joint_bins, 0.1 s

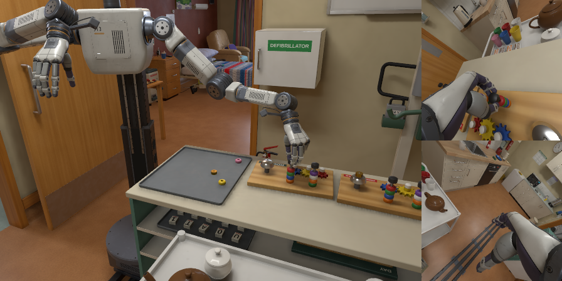R joints 88 13 -76 86 -128 90 -112, 624 21 448, 0 0 -100, 100 0 0, 96, tips 15 -12 123, 21 106 124, 4 106 125, -13 107 122, -28 104 102. L joints 12 43 39 50 46 -60 -42, 426 738 118, -1 0 -100, -96 -29 1, 20, tips 15 -30 124, 24 -65 125, 6 -64 125, -10 -42 56, -22 -42 51. Torso joints 913. Base. Camera 1474 485 640, -92 -5 -39, -4 100 -2

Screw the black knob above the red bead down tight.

128 128 128 129 128 128 128 255 128 128 128 128 128 128 128 128 128 128 128 128 128 128 128 133 131 126 119 133 125 116 13 128 128 128 128 128 128 128 128 128 128 128 128 128 128 128 128 128 128 128
